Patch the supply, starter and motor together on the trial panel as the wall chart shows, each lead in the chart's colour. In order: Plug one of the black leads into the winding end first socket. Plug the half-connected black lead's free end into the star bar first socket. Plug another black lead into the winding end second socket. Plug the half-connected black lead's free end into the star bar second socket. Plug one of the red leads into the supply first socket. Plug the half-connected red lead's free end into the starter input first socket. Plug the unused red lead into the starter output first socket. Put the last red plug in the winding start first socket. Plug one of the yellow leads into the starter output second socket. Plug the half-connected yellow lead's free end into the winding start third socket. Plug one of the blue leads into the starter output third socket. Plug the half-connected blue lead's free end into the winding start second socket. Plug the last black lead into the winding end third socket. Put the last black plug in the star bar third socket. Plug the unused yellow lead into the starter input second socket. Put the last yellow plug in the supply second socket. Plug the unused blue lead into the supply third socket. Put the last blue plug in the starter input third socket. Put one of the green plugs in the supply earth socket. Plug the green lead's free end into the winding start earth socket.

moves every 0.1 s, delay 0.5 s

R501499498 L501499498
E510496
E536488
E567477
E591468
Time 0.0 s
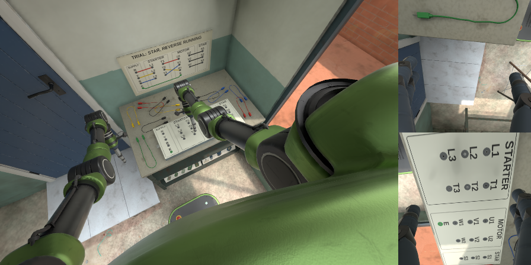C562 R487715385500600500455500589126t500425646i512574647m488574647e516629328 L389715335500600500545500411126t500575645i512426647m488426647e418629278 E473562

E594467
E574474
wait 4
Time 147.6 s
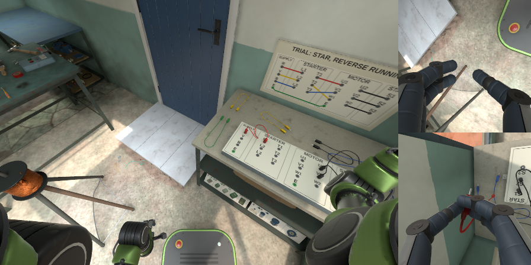C553 R683591288533590472424543548000t500490644i512498643m488512647e616623287 L446714271493590543516544412022t500520645i512481646m488481646e441633180 E500553

hold
hold
hold
hold
hold
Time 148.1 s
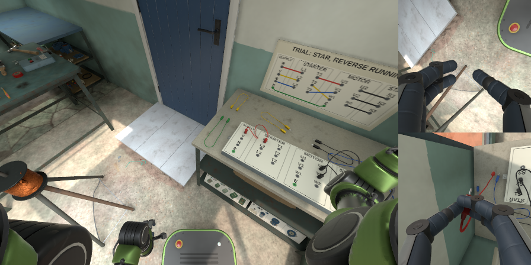C553 R683591288533590472424543548000t500490644i512498643m488512647e616623287 L446714271493590543516544412022t500520645i512481646m488481646e441633180 E500553

hold
hold
hold
hold
hold
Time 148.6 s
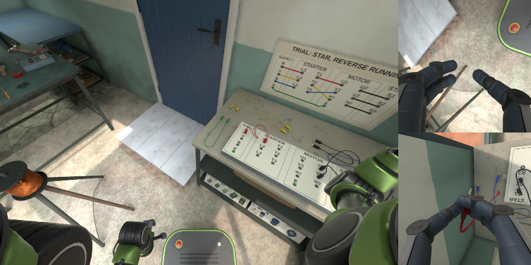C553 R683591288533590472424543548000t500490645i512498643m488512647e616623287 L446714271493590543516544412022t500520645i512481646m488481646e441633180 E500553

hold
hold
hold
hold
hold
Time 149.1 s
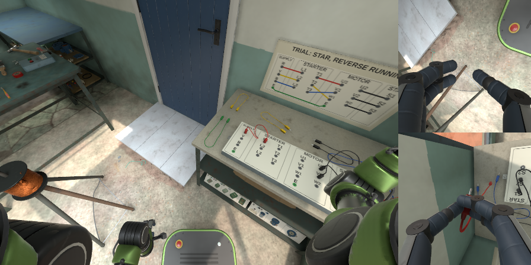C553 R683591288533590472424543548000t500490645i512498643m488512647e616623287 L446714271493590543516544412022t500520645i512481646m488481646e441633180 E500553

hold
hold
hold
hold
hold
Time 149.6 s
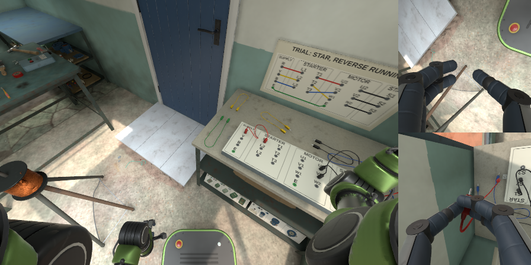C553 R683591288533590472424543548000t500490645i512498643m488512647e616623287 L446714271493590543516544412022t500520645i512481646m488481646e441633180 E500553

hold
hold
hold
hold
hold
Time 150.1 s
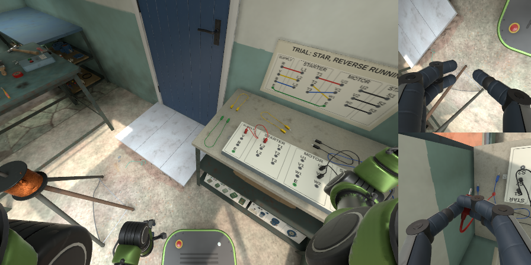C553 R683591288533590472424543548000t500490645i512498643m488512647e616623287 L446714271493590543516544412022t500520645i512481646m488481646e441633180 E500553

hold
hold
hold
hold
hold
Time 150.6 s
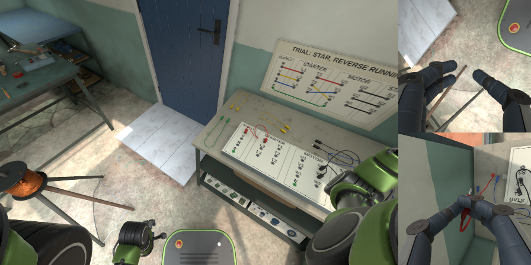C553 R683591288533590472424543548000t500490645i512498643m488512647e616623287 L446714271493590543516544412022t500520645i512481646m488481646e441633180 E500553

hold
hold
hold
hold
hold
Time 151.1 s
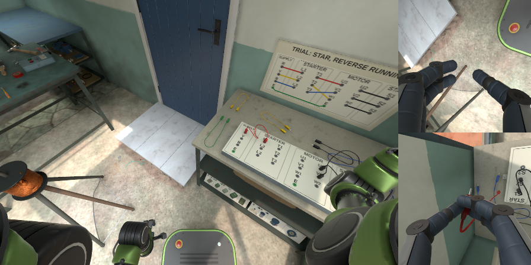C553 R683591288533590472424543548000t500490645i512498643m488512647e616623287 L446714271493590543516544412022t500520645i512481646m488481646e441633180 E500553

hold
hold
hold
hold
hold
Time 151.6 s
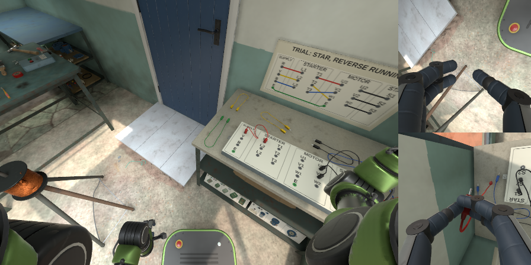C553 R683591288533590472424543548000t500490645i512498643m488512647e616623287 L446714271493590543516544412022t500520645i512481646m488481646e441633180 E500553

hold
hold
hold
hold
hold
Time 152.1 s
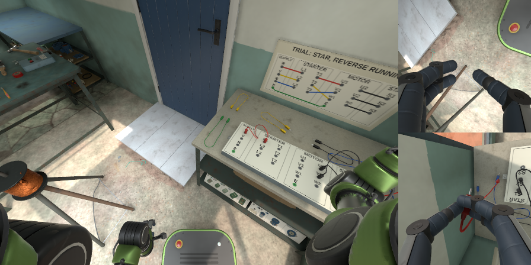C553 R683591288533590472424543548000t500490645i512498643m488512647e616623287 L446714271493590543516544412022t500520645i512481646m488481646e441633180 E500553

hold
hold
hold
hold
hold
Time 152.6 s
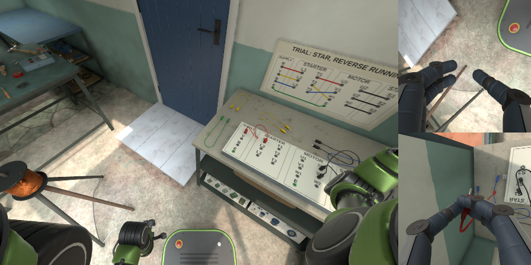C553 R683591288533590472424543548000t500490645i512498643m488512647e616623287 L446714271493590543516544412022t500520645i512481646m488481646e441633180 E500553

hold
hold
hold
hold
hold
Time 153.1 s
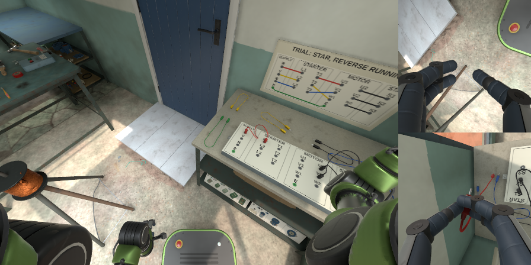C553 R683591288533590472424543548000t500490645i512498643m488512647e616623287 L446714271493590543516544412022t500520645i512481646m488481646e441633180 E500553

hold
hold
hold
hold
hold
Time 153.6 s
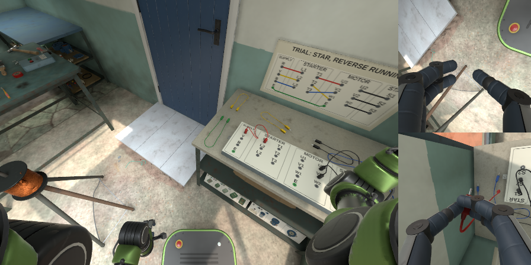C553 R683591288533590472424543548000t500490645i512498643m488512647e616623287 L446714271493590543516544412022t500520645i512481646m488481646e441633180 E500553

hold
hold
hold
hold
hold
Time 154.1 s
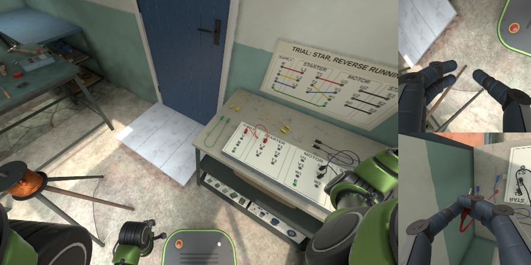C553 R683591288533590472424543548000t500490645i512498643m488512647e616623287 L446714271493590543516544412022t500520645i512481646m488481646e441633180 E500553

hold
hold
hold
R493488501501500497500
R487477504501501494500
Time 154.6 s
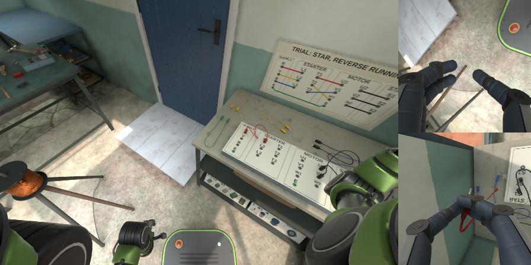C553 R683591288533590472424543548000t500490645i512498643m488512647e616623287 L446714271493590543516544412022t500520645i512481646m488481646e441633180 E500553

R476463509503502490500
R465454515504502487500
R452451523507502485500
R442453530510501485500
R433460535512500487500t500512495i500496498m500479489
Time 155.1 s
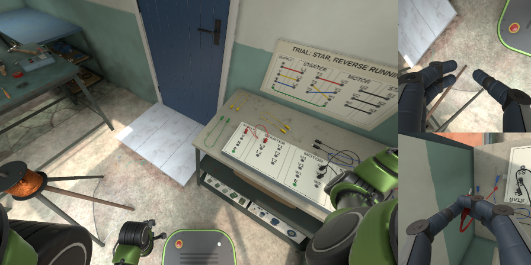C553 R683591288533590472424543548000t500490645i512498643m488512647e616623287 L446714271493590543516544412022t500520645i512481646m488481646e441633180 E500553

R428469538514498489500t500516493i500494496m500476487
R424481541515496492500t500519491i500492495m500474486
R423492543515495494500t500521488i500490493m500472484
R425506545515494496500t500524486i500488493m500470482
R429519546514494497500t500525485i500488492m500469481
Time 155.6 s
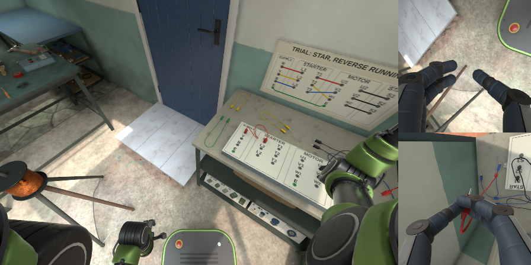C553 R670575294547585477433552552000t500490645i512498643m488512647e612618298 L446714271493590543516544412022t500520645i512481646m488481646e441633180 E500553

R437534547511495498500m500468481
R445546547509496498500
R455557546506497498500
R464566544505497497500t500522488i500490494m500469482
R471572541504497497500t500517492i500494497m500473485
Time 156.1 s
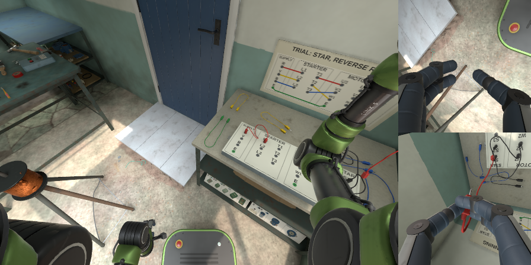C553 R643568311558581495436549559000t500492644i512496641m488512646e594616313 L446714271493590543516544412022t500520645i512481646m488481646e441633180 E500553

R476576538503497497500t500511496i500499500m500477489
R480578536503497498500t500509497i500499500m500479490
R482580534502497498500t500513494i500497498m500477488
R483581532503497498500t500518491i500494496m500475486
R484583530504496498500t500521489i500492495m500473485
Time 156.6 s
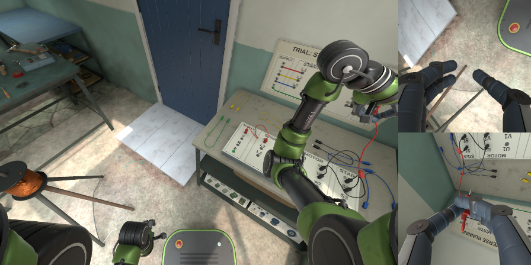C553 R623585329561579508435545561000t500492644i512495641m488512646e571631309 L447714271493590543516544412022t500520645i512481646m488481646e442633180 E500553

R485583528505496498500t500523487i500490494m500470483
R485584526507496498500t500526485i500488492m500468481
R485584523509497498500
R485584521511497498500
R486578517512498498500
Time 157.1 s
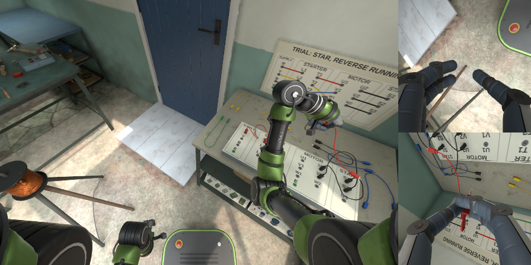C553 R615615344564576513434545560000t500491645i512496642m488512646e562646291 L447714271493590543516544412022t500520645i512481646m488481646e442633180 E500553

R488570514513498498500
R491556509512499498500
R494543506510499499500
R496527503
R498514501t500520490i500493496m500471484
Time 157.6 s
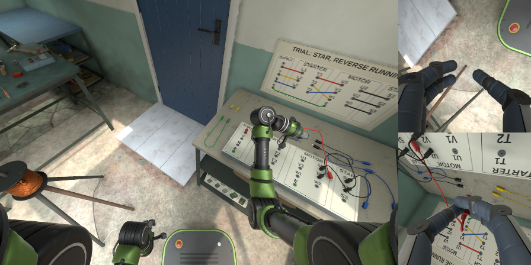C553 R609647355566572522433542561000t500492644i512495641m488512646e558653276 L447714271493590543516544412022t500520645i512481646m488481646e442633180 E500553

Rt500515493i500497498m500475487
Rt500509497i500501501m500479490
Rt500508497m500480491
hold
hold
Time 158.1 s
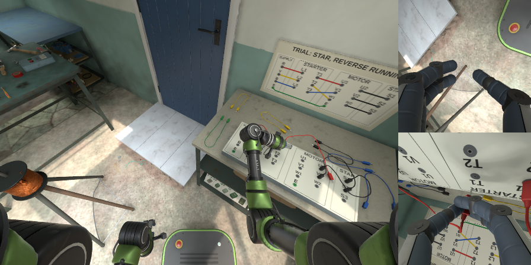C553 R606668359567566533433535566000t500492644i512495641m488512646e557655268 L447714271493590543516544412022t500520645i512481646m488481646e442633180 E500553

hold
Rt500511496
hold
hold
R501503498499500501500
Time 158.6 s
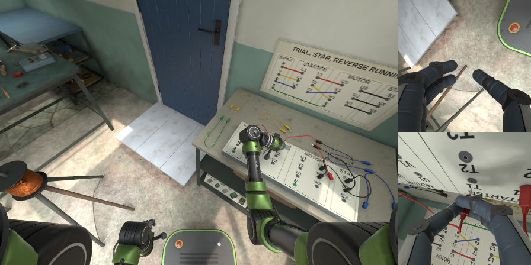C553 R606670359567566534433534566000t500490645i512496642m488511646e557655268 L447714271493590543516544412022t500520645i512481646m488481646e442633180 E500553

R502507498498500502500
R502509498497500502500
R501508498
R501507499499500501500
R500507499
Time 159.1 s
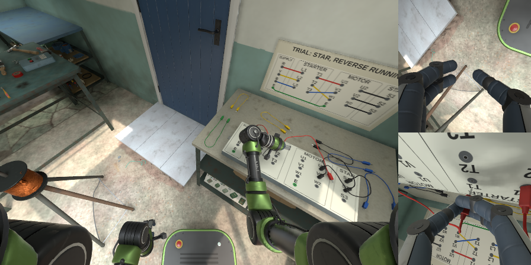C553 R606670359567566534433534566000t500490645i512496642m488511647e557655268 L447714271493590543516544412022t500520645i512481646m488481646e442633180 E500553

R500507499
R500507499
R500505499
Rt500513494i500498499m500480490
Rt500516492i500496497m500478488
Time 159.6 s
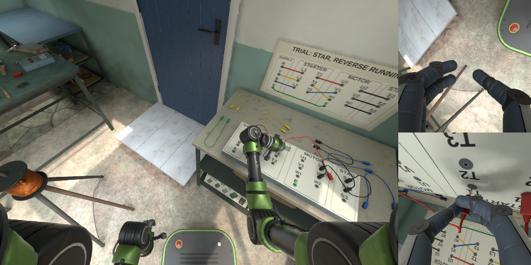C553 R606673359566568532432535565000t500490645i512496642m488511647e557655268 L447714271493590543516544412022t500520645i512481646m488481646e442633180 E500553

Rt500519490i500494496m500475487
Rt500522488i500492495m500473485
Rt500524486i500490494m500471484
R501503500t500527484i500488493m500469482
R501505500
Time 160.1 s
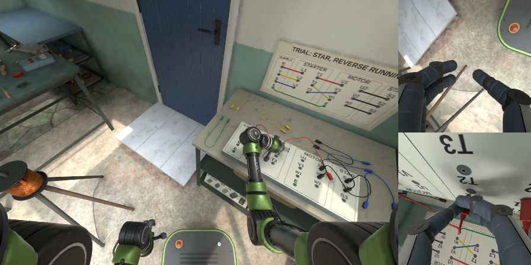C553 R606674359566568532432534565000t500490645i512496642m488511647e557656267 L447714271493590543516544412022t500520645i512481646m488481646e442633180 E500553

R502508500i500489493m500468481
R502510500
R503511501
R503512501
R503513501
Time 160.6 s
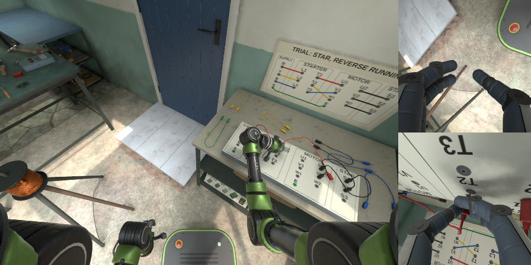C553 R606675359566568532432534565000t500491644i512495641m488511646e557656267 L447714271493590543516544412022t500520645i512481646m488481646e442633180 E500553

R503513500
R503511500
hold
Rt500529481m500472486
hold
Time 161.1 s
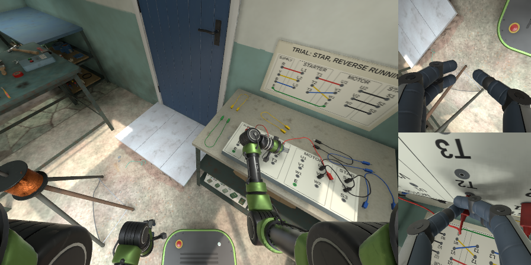C552 R607676360566568533432534565000t500491644i512494641m488511646e558656268 L447714272493590544516544412022t500520645i512481646m488481646e442633180 E500553

hold
R501506500t500515492i500494497m500485494
R499502499t500500501i500500501m500499500
R499501499t500498500i500502500m500501500
Rt500498500i500503500m500502500
R500500499t500497500i500504500m500503500
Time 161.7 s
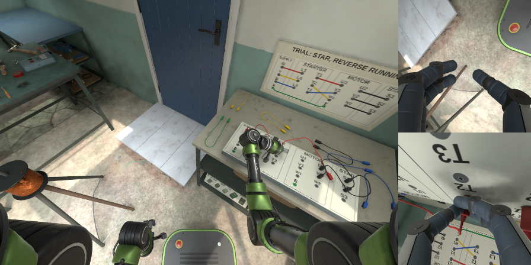C552 R607677360566567533433534565000t500492644i512494641m488512646e558656268 L447714272493590544516544412022t500520645i512481646m488481646e442633181 E500553

Rt500493501i500515503m500507500
R500497499t500493501i500519505m500508500
R500495499t500494501i500518505m500506500
R499493499i500512503m500501500
R498491499t500498500i500510503m500498500
